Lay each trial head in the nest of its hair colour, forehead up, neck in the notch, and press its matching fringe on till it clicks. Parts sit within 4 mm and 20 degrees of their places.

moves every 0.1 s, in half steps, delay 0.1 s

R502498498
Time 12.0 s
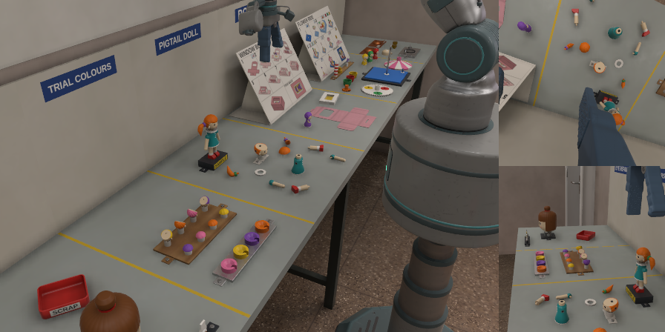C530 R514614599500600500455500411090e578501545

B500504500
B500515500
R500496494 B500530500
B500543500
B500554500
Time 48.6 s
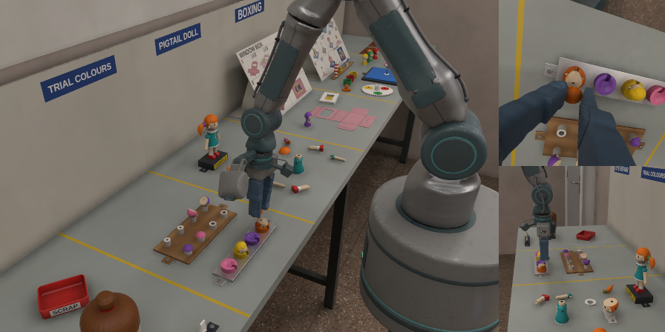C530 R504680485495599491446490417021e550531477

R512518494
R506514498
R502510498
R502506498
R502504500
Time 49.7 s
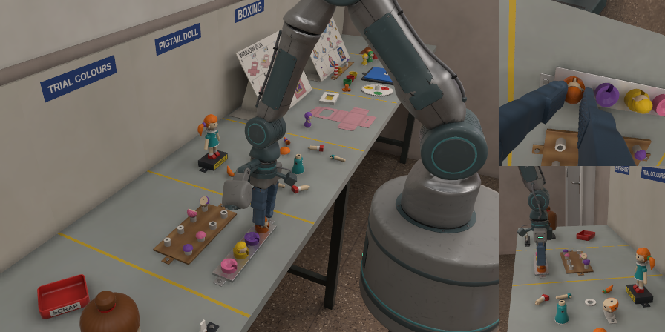C530 R506685483495599492445490417021e546533477

hold
hold
R500496498502500500500
R500492496504500498500
R500486496506500496500
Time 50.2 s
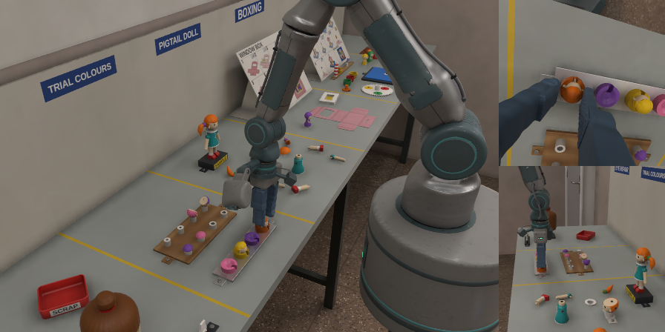C530 R506685483495599491445490417031e546533477

R506480504508500496500
R512480514508500494500
R517486523510500494500
R515494522508500494500
R512502514
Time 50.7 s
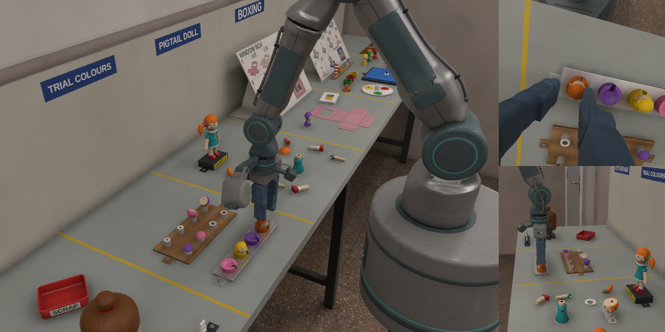C530 R507681486499600498444498417031e549531475

R506506506
R504506502
R502506500
R502510500
R502516500
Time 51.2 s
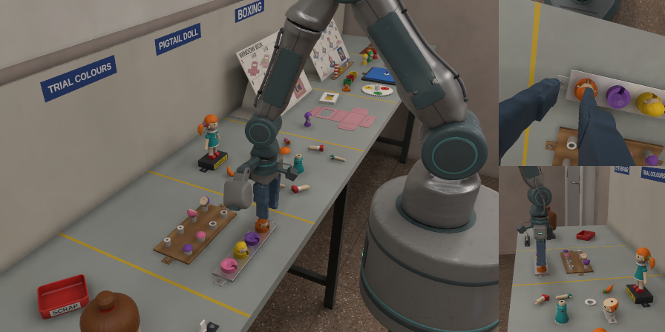C530 R509682488500600500444500417031e548532476

R502522500
R502528500
R502532500
R502534500
hold
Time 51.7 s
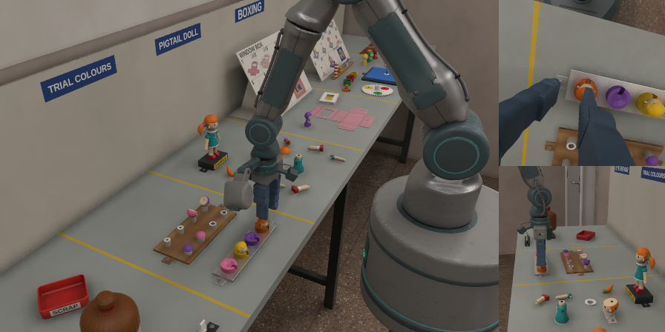C530 R509683488500600500445500417031e547532476

hold
R502514500
R502494500
R494472500498490502500
R484454502492476506500
R470450505484454510500
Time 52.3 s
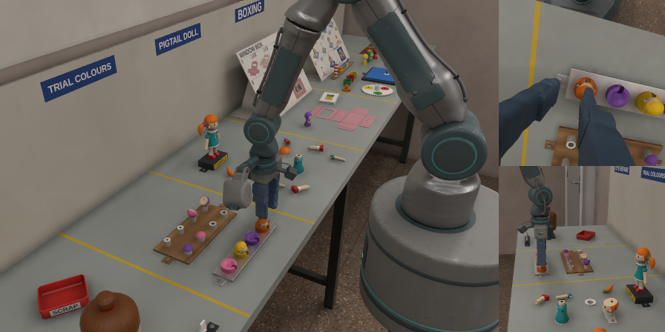C530 R508681488500600499447499416031e549531476

R456462509478436513503
R444474510475426519500
R440482512477424523504
R438488514477424529500
R437494516479424533500
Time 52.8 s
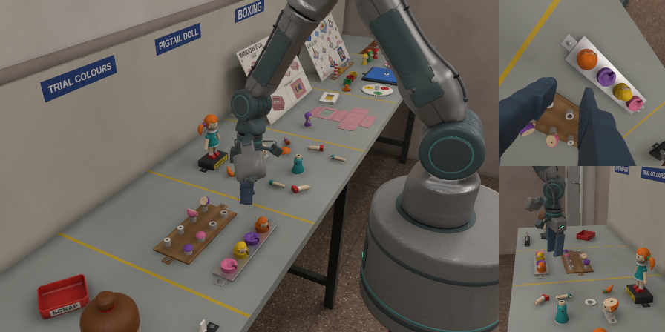C530 R496672490493597479499479402035e551531482

R437500518481426537500
R437504518483426541500
R437510518483428545503
R437516518485434548500
R443520516487444544500
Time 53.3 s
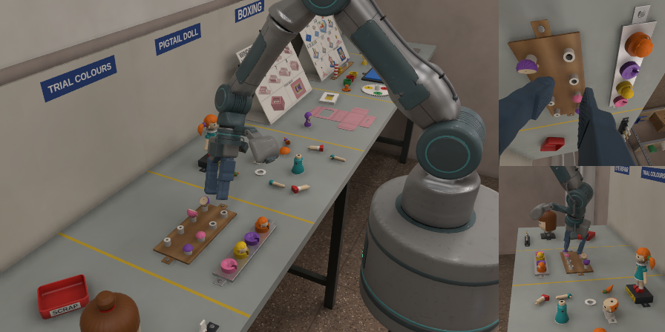C530 R479673494485587454566474430038e542543494

R454522513491456538500
R468522509495476522500
R478522505
R490512502500500502500
hold
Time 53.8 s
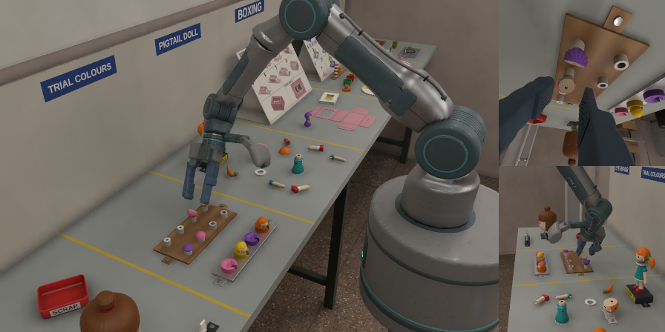C530 R468679498481579441590490457038e534556502

hold
R502498498
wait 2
R500498498
R500498496
hold
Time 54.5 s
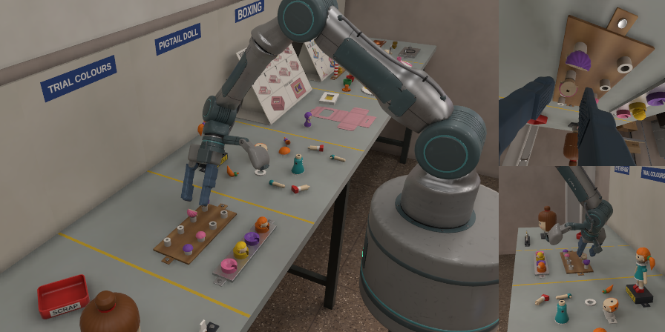C530 R467680498480579441590490457038e534557503

hold
hold
R498508492500506500500
R492520484500510500500
R491524480502510500500
R490520484502506500500
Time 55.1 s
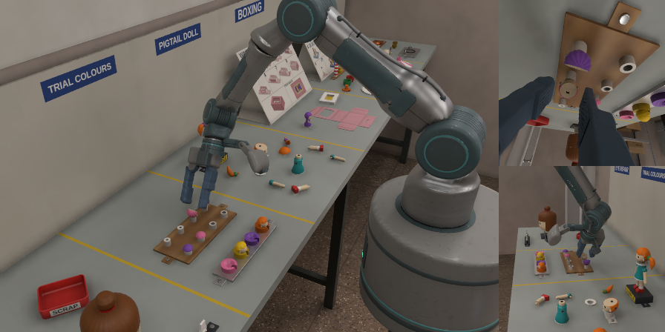C530 R466682496478579442588490454038e533558502

R492512490
R494508496500502502496
R496502500
R498500500500500500492
R498496500
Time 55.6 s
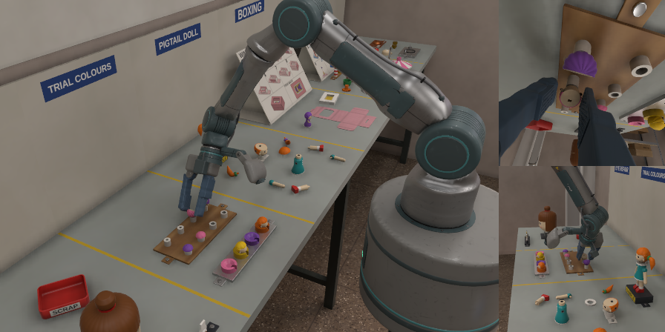C530 R464686494476579443586491451034e531559501

R500498500500500500494
hold
hold
hold
R502496500
R502492500
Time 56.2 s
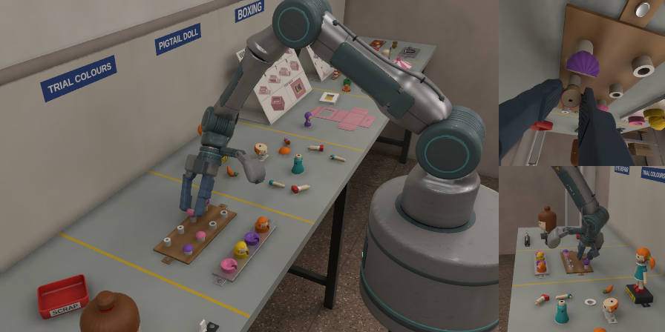C530 R464686494476579443587491451027e531560501

R502486500
R502478500
R502470496500502498500
R507460482500510492500
R511454464503522482500
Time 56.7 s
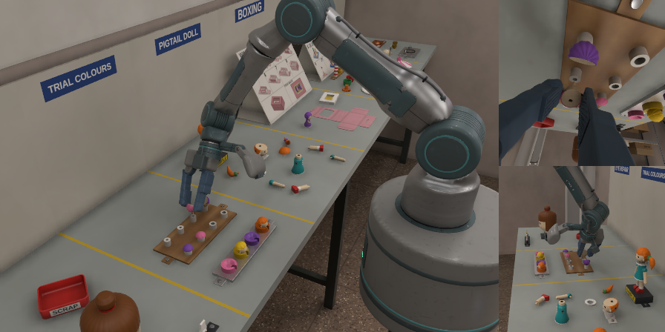C530 R464681494476579444586490449027e532557500

R516458444505538468500
R520470429507552458500
R523484419509562456500
R525490417511566456500
R527498417511568460500
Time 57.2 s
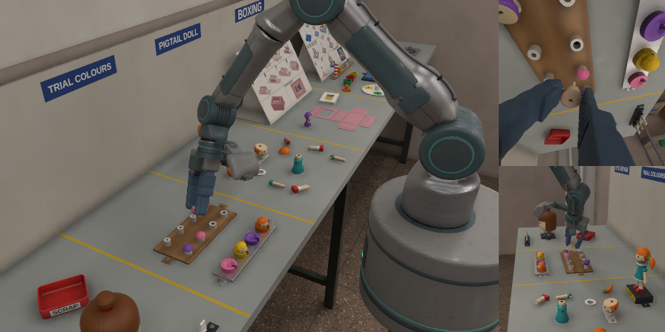C530 R468674477482589459551472418027e537544485

R527502419511570462500
R526508423513572466500
R526508429513572470500
R528512435515568476500
R530512443513562480500
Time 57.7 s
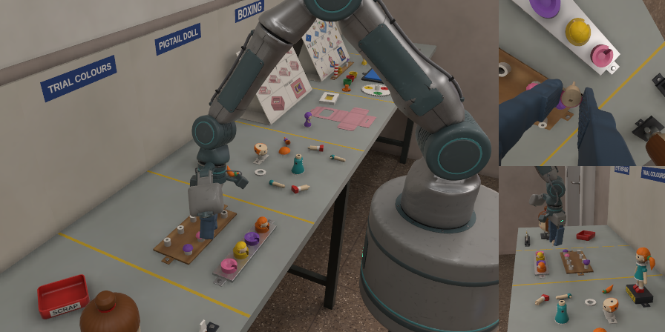C530 R475676457491597479484478404027e539537466

R529512457510548486500
R527512471506532492500
R516508485504516496500
R508502494
R504498500500502500500
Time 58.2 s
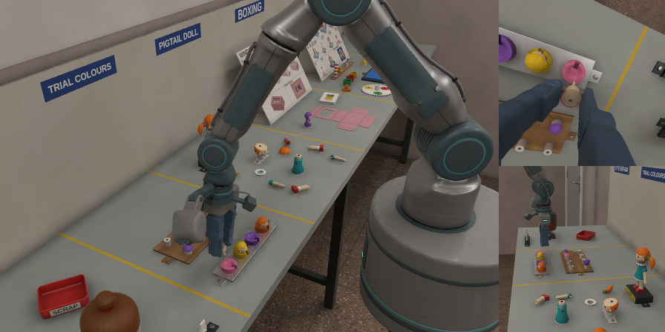C530 R480679449495599490454488412027e539537457

hold
hold
R510502496
R520508491
R526514489
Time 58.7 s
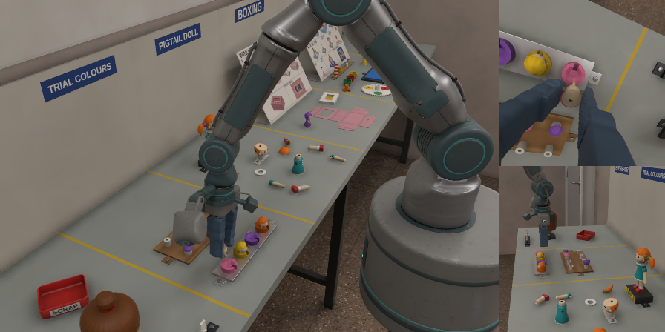C530 R481680448495599489453488412027e539537457

R524518489
R516522492
R508520498
R504516500
R504512502
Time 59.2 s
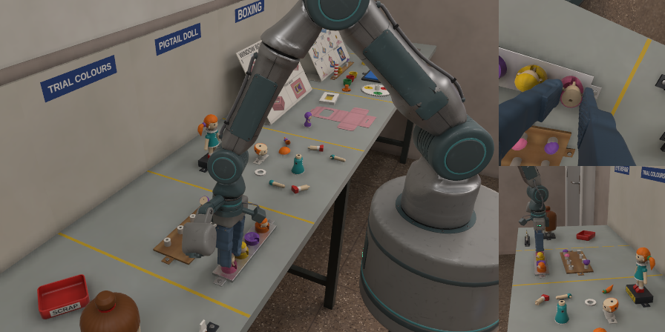C530 R485685446494599489453488412027e537538455

R502508500
R502504500500500500510
R502502500500500500505
hold
hold
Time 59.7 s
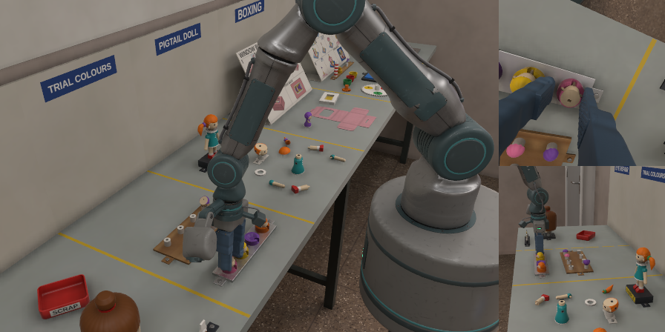C530 R485688446495599489453488412037e536540455

hold
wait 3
R502496504
R504496504
hold
hold
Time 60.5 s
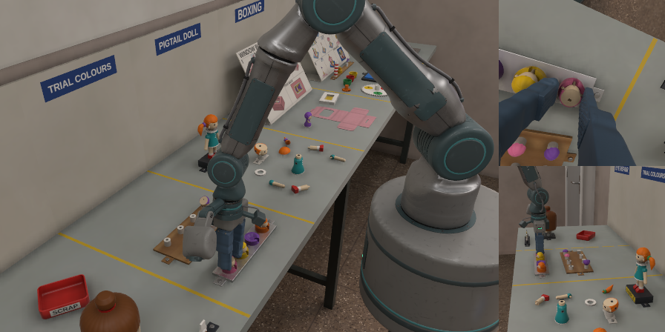C530 R485687446494599489453488412032e536540455

hold
hold
R502496500
R502492498
R502480498
R498468504500498500500
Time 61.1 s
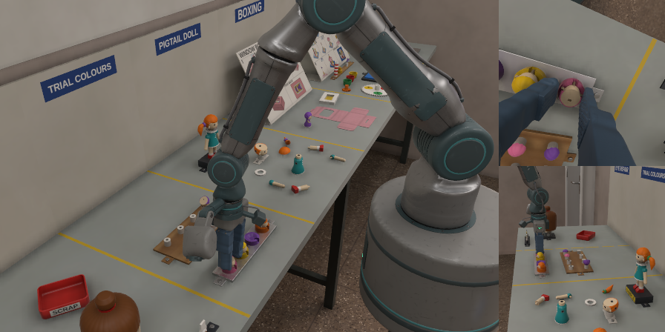C530 R485687446495599489453488412032e536540455

R481458533500486500500
R462458567502470500504
R447468594504458500500
R443484602504456498500
R449508590504462498500
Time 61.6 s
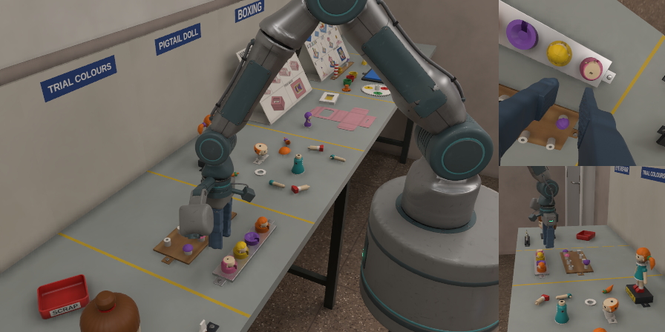C530 R478678458496599490470489405034e538538461

R462524569502472500500
R481520537502484500500
R496506514
hold
hold
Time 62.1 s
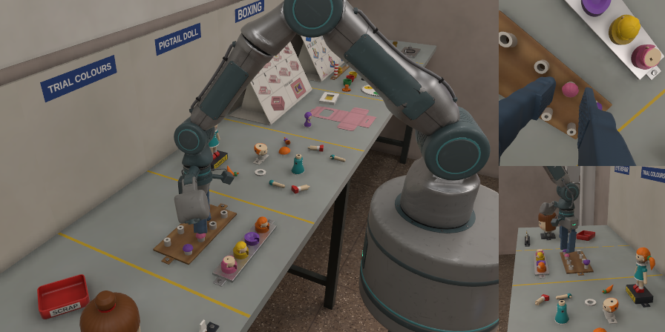C530 R469682473500600491491491401036e532545469

hold
hold
R496512502500502502496
R490524504
R494528504
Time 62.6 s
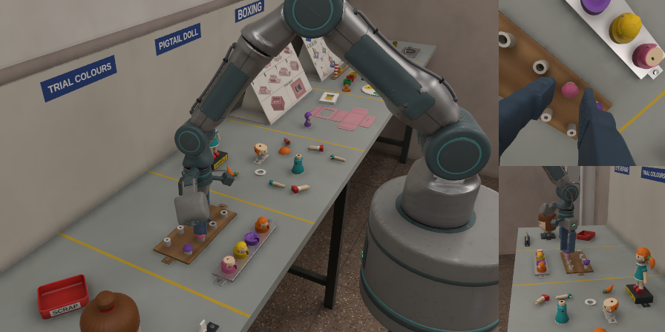C530 R469684473499600491490491401036e531546469

R500522502
R504516500
R504510502500500500494
R502504502
R502500502500500500496
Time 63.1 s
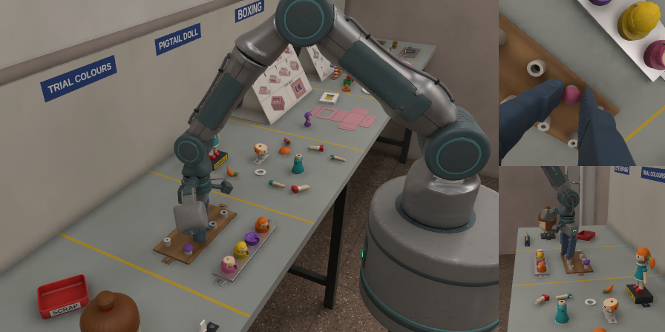C530 R468689473499600491490491401026e528550470

hold
R502496500500500502495
hold
hold
R502494502
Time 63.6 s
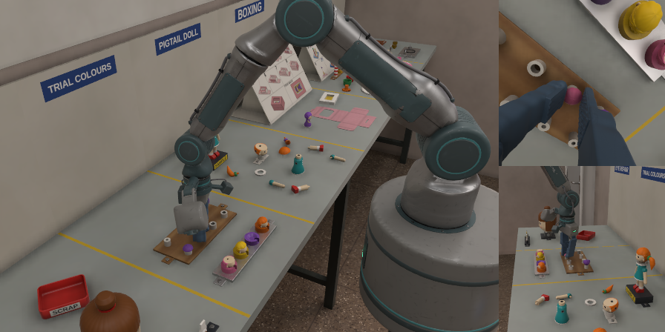C530 R468689473499600491490491401022e528550470

R502488502
R504480500
R506472496500502500500
R513458472500516500500
R524448445500532500500
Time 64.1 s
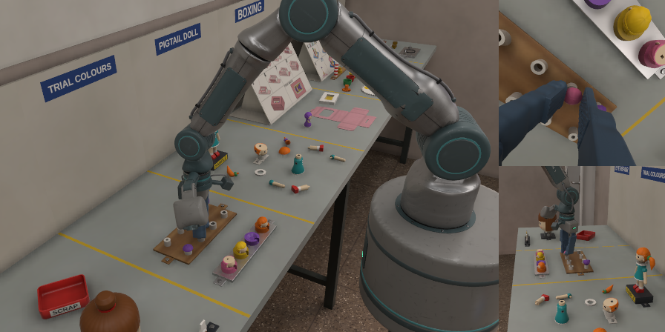C530 R468685472498600491489491401022e529547469

R536454421498544500500
R545472411498548500500
R549492419496542500500
R546500437496534500500
R531502467496520500500
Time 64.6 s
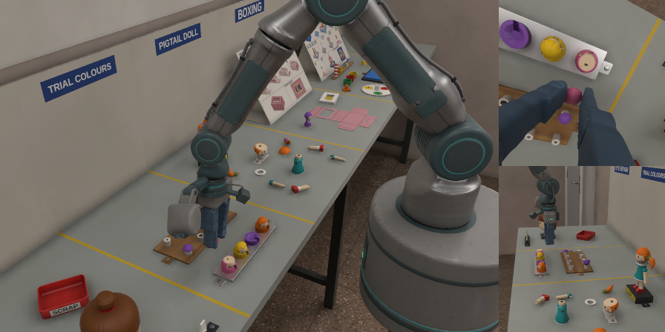C530 R478678453495600492454490412022e538538459

R512498488
R502498500500500500500
hold
hold
R514504494500508500500
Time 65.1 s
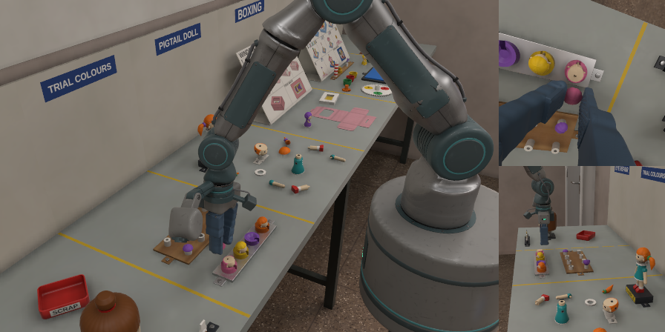C530 R480678450494599491448490415022e540536457

R524512489500516500500
R526518487500514502500
R520518489500508502500
R512518492
R506516498
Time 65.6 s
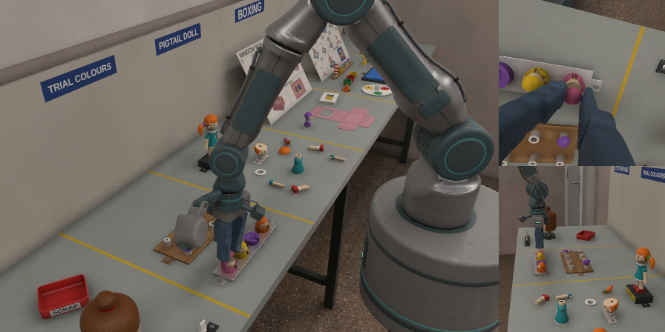C530 R485682447493599492441489420022e540536455

R504510500
R502504502
R502502500
hold
R502500500
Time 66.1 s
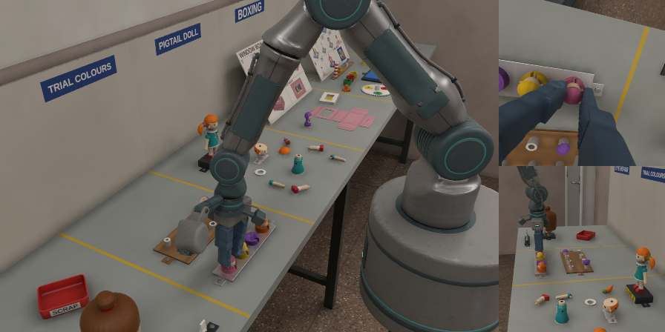C530 R485685447493599492441489420022e538538455

hold
hold
R504500502500500500510
hold
hold
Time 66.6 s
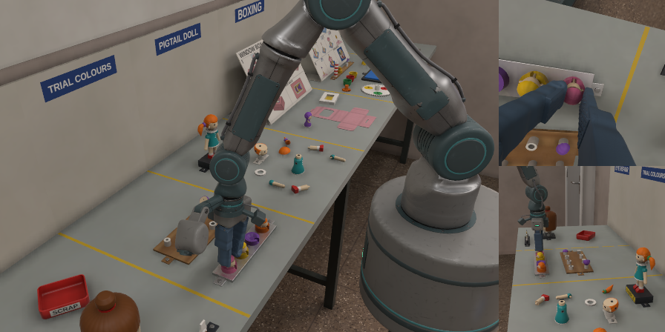C530 R485685447493599492441489420026e538538455

R502498500
R502494498500500498500
R498490496502500496500
R500484500506500496500
R506478506508500494500
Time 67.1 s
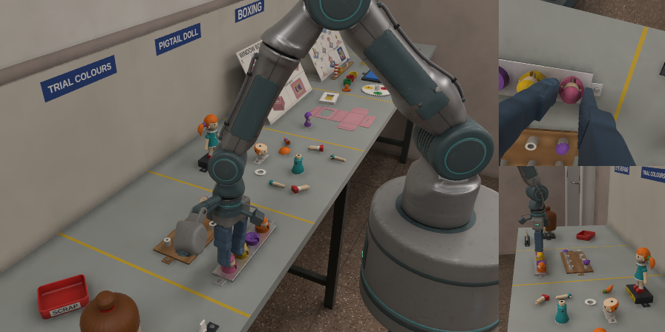C530 R485684447495600493441491420032e538538454

R512478514508500494500
R517484523508500494500
R517494523508500494500
R512502514
R506506506
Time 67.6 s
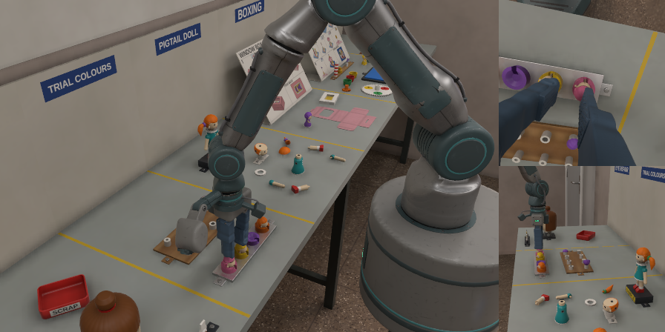C530 R487681451500600500440500420032e540536454

R506506502
R504508500
R504514500
R504518500
R504524500
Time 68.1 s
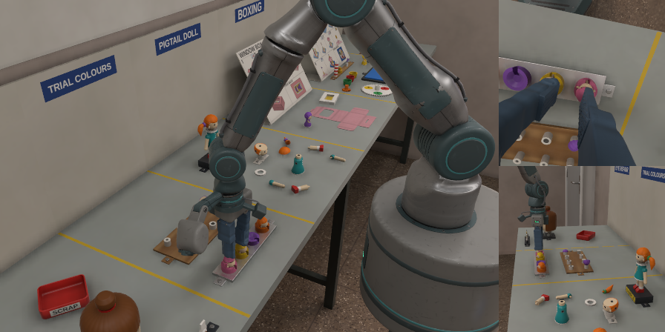C530 R488682451499600500440500420032e539537454

R504530500
R504536500
R504538500
hold
hold
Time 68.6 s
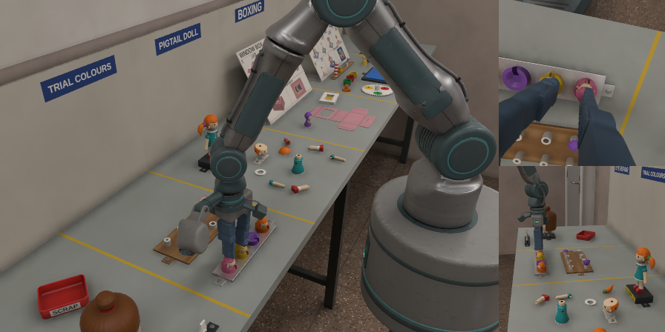C530 R488682451499600500440499420032e539537454

hold
R504514500
R502492500498500498503
R498482496496500502503
R490476490492500508500
R486480486490500508500
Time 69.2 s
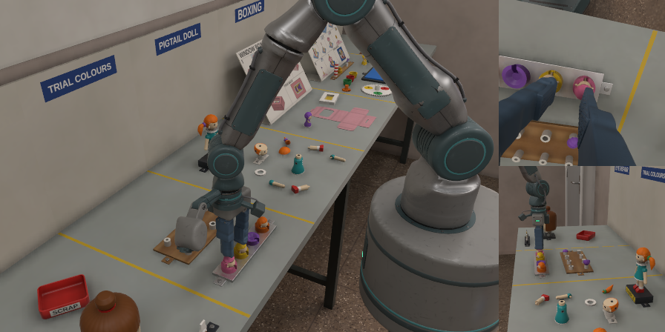C530 R487680450499600498441498420035e540536454

R482486487492500508500
R488494492
R496496496498500502500
hold
hold
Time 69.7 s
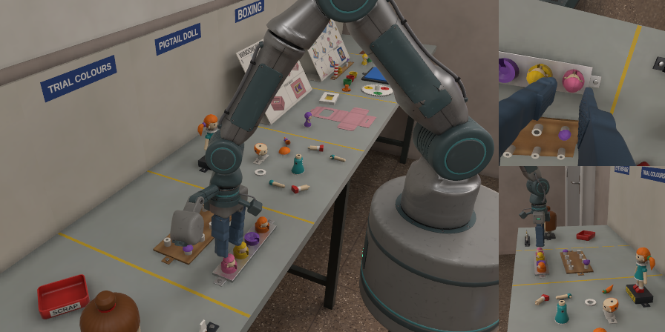C530 R484678448495600493441491420035e541535455

R514504510504500496496
R523508517508500492500
R525512517510500492500
R518510513508500494500
R512508508
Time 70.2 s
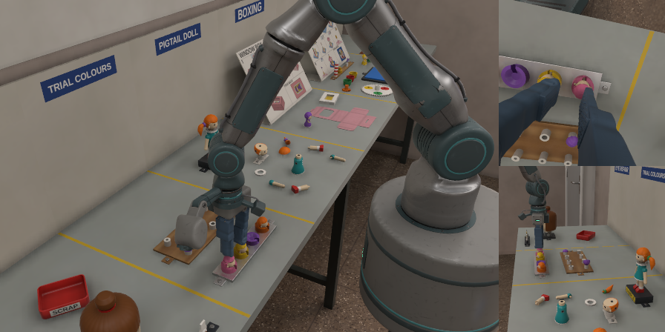C530 R487680451499600499441498420031e541536455

R506506504
R504506502
R502506500
R502510500
R502514500
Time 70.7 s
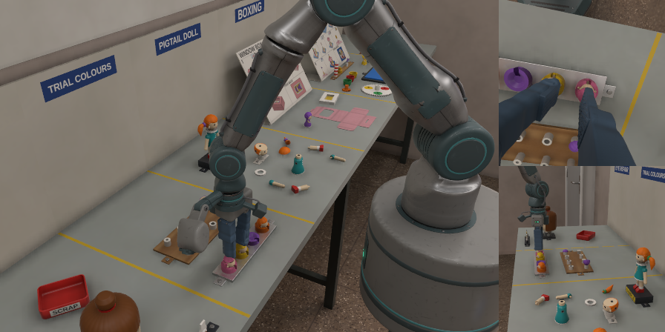C530 R488682451500600500440500420031e539537454

R502520500
R502524500
R502530500
R502534500
R502536500
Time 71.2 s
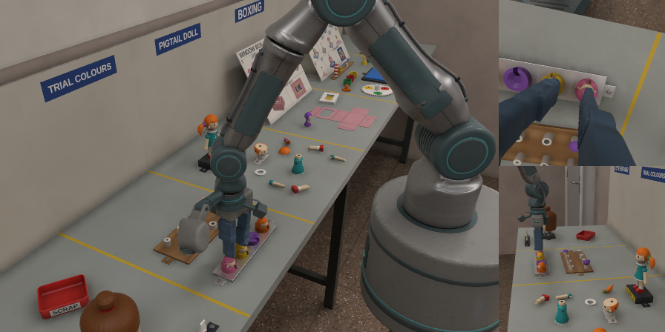C530 R488682451499600499441499420031e539537454

hold
hold
R502526500
R502518500
R500512500
R500506502
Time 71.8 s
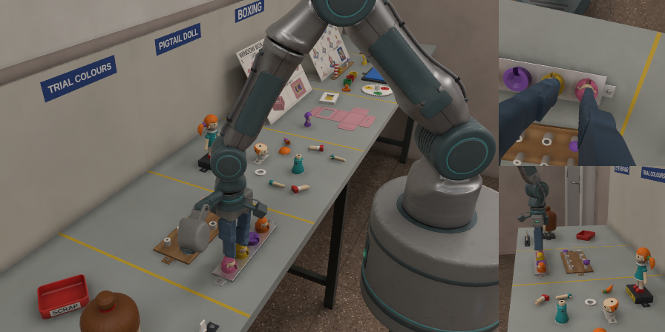C530 R488682451499600499440499420031e539537455

R498506502
R498506504
R502506504
R504506504
R504508500
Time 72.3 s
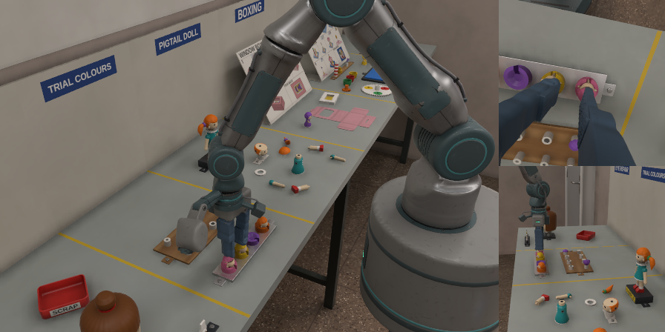C530 R487682452500600499441499420031e539537455

R500508498
R502506498
hold
R504508502
hold
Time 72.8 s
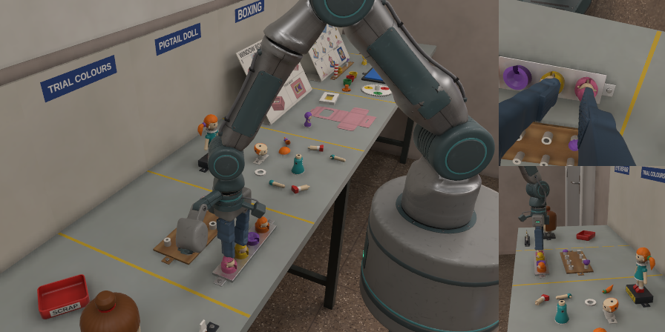C530 R487682451500600499440499420031e539537455

hold
hold
R502498500
R502490500500500500503
R496482494496500504500
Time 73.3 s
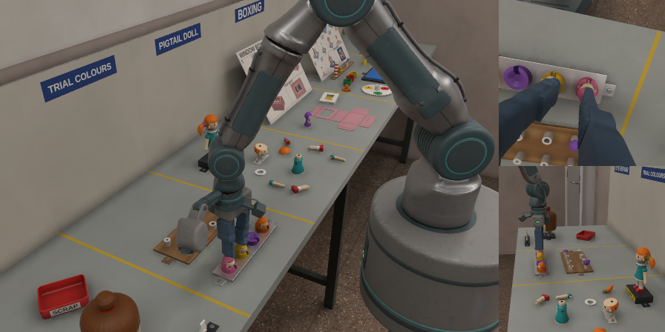C530 R488682452500600499440500420031e539537455

R492478490492500508504
R486482486490500508500
R482490485492500506500
R488494490496500504500
hold
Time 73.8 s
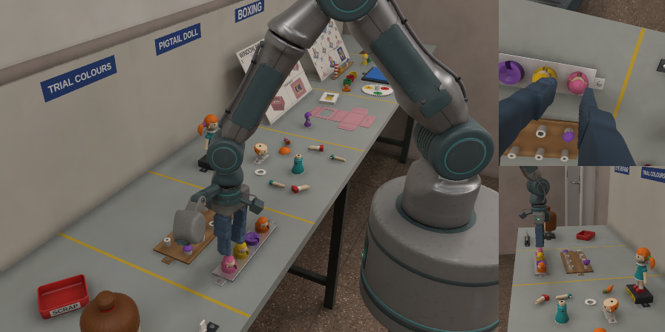C530 R484678449496600494441492420035e541535455

hold
hold
R512504508504500496496
R520510515508500494500
R522512515508500492500
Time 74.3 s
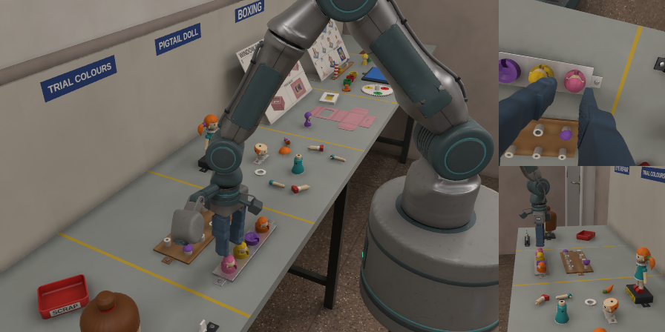C530 R485679449496600494441493420035e541535455

R516510510508500494500
R510510506
R506508504
R504506502
R502504502
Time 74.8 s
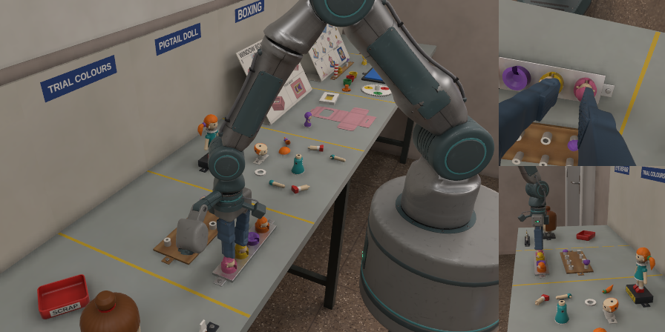C530 R488682451500600500441500420031e539537454

R502508500
R502512500
R502518500
R502524500
R504530500
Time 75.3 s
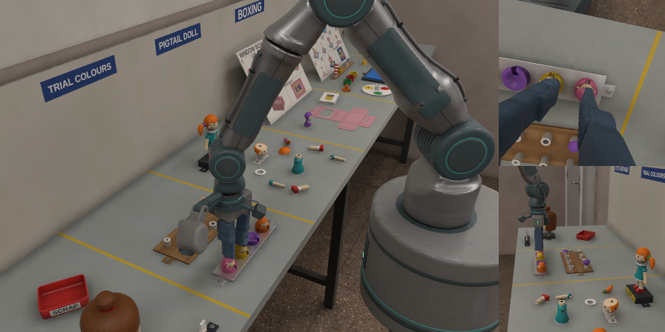C530 R488682451499600499441499420031e539537454

R504534500
hold
hold
R502514500
R502494502
